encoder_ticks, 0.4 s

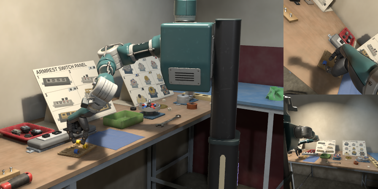R joints 77 10 -107 114 37 -97 117, 416 89 60, 0 -2 -100, 99 -14 0, 10, tips 15 29 124, 15 65 126, 7 43 74, -10 40 66, -22 39 60. Torso joints 732. Base. Camera -148 1330 515, 25 -95 -21, -97 -26 0
2921,2165,828,3349,2470,949,3384,10,15,29,124,15,65,126,7,43,74,-10,40,66,-22,39,60,732,0,0,2048

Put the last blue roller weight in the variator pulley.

2903,2165,812,3319,2442,974,3381,11,15,28,124,15,65,126,6,43,74,-10,40,66,-21,39,60,732,0,0,2048
